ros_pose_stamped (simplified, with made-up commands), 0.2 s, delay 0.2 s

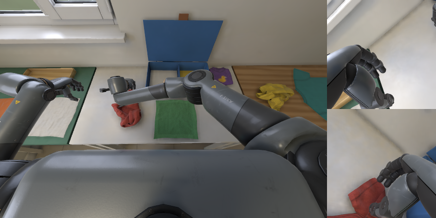R 536 224 45, 0 -1 -100, 100 2 0, 45, tips 17 16 123, 26 77 125, 6 77 124, -15 78 121. L 445 451 152, 0 1 -100, -100 -1 0, 45, tips 17 -16 124, 26 -78 125, 6 -77 125, -15 -78 121. Base. Head 0 63. Camera 114 0 626, 45 0 -89, 0 -100 0
right_pose: {position: {x: 0.5364, y: 0.2240, z: 0.0445}, orientation: {x: 0.701, y: 0.713, z: -0.002, w: 0.002}}
right_gripper: {position: 0.0447}
right_thumb: {thumb_x: 0.0169, thumb_y: 0.0159, thumb_z: 0.1233}
right_index: {index_x: 0.0263, index_y: 0.0771, index_z: 0.1246}
right_middle: {middle_x: 0.0056, middle_y: 0.0772, middle_z: 0.1245}
right_ring: {ring_x: -0.0153, ring_y: 0.0777, ring_z: 0.1212}
left_pose: {position: {x: 0.4452, y: 0.4507, z: 0.1518}, orientation: {x: -0.711, y: 0.703, z: 0.002, w: 0.003}}
left_gripper: {position: 0.0455}
left_thumb: {thumb_x: 0.0169, thumb_y: -0.0157, thumb_z: 0.1235}
left_index: {index_x: 0.0264, index_y: -0.0779, index_z: 0.1247}
left_middle: {middle_x: 0.0056, middle_y: -0.0775, middle_z: 0.1245}
left_ring: {ring_x: -0.0153, ring_y: -0.0777, ring_z: 0.1208}
base: {forward: 0.0000, left: 0.0000, turn_left: 0.000}
head: {pan: -0.002, tilt: 1.099}

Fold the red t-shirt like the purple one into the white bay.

right_pose: {position: {x: 0.5375, y: 0.2247, z: 0.0258}, orientation: {x: 0.701, y: 0.713, z: -0.001, w: 0.002}}
right_gripper: {position: 0.0451}
right_thumb: {thumb_x: 0.0170, thumb_y: 0.0157, thumb_z: 0.1233}
right_index: {index_x: 0.0260, index_y: 0.0772, index_z: 0.1246}
right_middle: {middle_x: 0.0056, middle_y: 0.0768, middle_z: 0.1243}
right_ring: {ring_x: -0.0158, ring_y: 0.0779, ring_z: 0.1212}
left_pose: {position: {x: 0.4450, y: 0.4504, z: 0.1520}, orientation: {x: -0.711, y: 0.703, z: 0.002, w: 0.003}}
left_thumb: {thumb_x: 0.0167, thumb_y: -0.0155, thumb_z: 0.1236}
left_index: {index_x: 0.0268, index_y: -0.0784, index_z: 0.1246}
left_ring: {ring_x: -0.0156, ring_y: -0.0777, ring_z: 0.1208}
